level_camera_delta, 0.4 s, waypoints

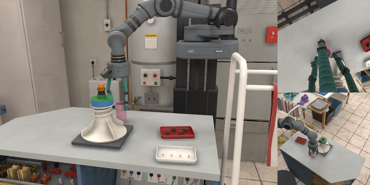R -91 359 1051, 0 100 0, 100 0 9, 72. Camera 436, -1 28 96, 100 2 0

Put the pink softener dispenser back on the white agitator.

R501512500500500500500
